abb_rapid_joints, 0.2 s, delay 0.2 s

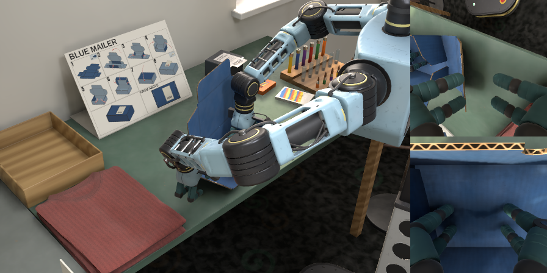R joints 80 14 -115 80 84 -62 -21, 452 -34 817, -1 0 -100, -2 100 0, 70, tips 19 -43 129, 19 43 129, -19 43 129, -19 -43 129. L joints 79 70 -108 98 113 -51 -76, 434 270 876, 1 -48 -88, -1 88 -48, 34, tips 19 25 110, 19 -25 110, -19 -25 110, -19 25 110. Torso joints 757. Base. Camera -128 1197 1807, 41 -70 -58, -86 -51 0
T_ROB_R: MoveAbsJ [80.1,13.7,-115.1,80.5,84.4,-61.8,-20.8], vmax, fine, tool0;
T_ROB_R: g_MoveTo 70.1;
T_ROB_R: Set_thumb [18.5,-43.1,128.9];
T_ROB_R: Set_index [18.6,43.2,129.0];
T_ROB_R: Set_middle [-18.6,43.0,129.1];
T_ROB_R: Set_ring [-18.6,-43.2,128.6];
T_ROB_L: MoveAbsJ [79.2,70.3,-108.0,98.0,112.8,-51.4,-76.0], vmax, fine, tool0;
T_ROB_L: g_MoveTo 33.9;
T_ROB_L: Set_thumb [18.7,24.8,109.6];
T_ROB_L: Set_index [18.6,-25.3,109.5];
T_ROB_L: Set_middle [-18.6,-25.2,109.6];
T_ROB_L: Set_ring [-18.6,24.9,109.5];
Set_torso [756.7];
Set_base [0.0,0.0,0.0];

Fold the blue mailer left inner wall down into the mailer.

T_ROB_R: MoveAbsJ [78.7,13.2,-115.6,78.7,83.7,-60.5,-21.5], vmax, fine, tool0;
T_ROB_R: g_MoveTo 70.0;
T_ROB_R: Set_thumb [18.5,-42.6,129.2];
T_ROB_R: Set_index [18.6,42.5,129.3];
T_ROB_R: Set_middle [-18.6,42.9,129.2];
T_ROB_R: Set_ring [-18.6,-42.3,127.9];
T_ROB_L: MoveAbsJ [74.7,66.6,-109.6,91.8,115.1,-47.2,-81.3], vmax, fine, tool0;
T_ROB_L: g_MoveTo 34.0;
T_ROB_L: Set_thumb [18.7,24.7,109.5];
T_ROB_L: Set_index [18.6,-25.6,109.6];
T_ROB_L: Set_middle [-18.6,-25.5,109.5];
T_ROB_L: Set_ring [-18.6,25.0,109.4];
Set_torso [757.6];
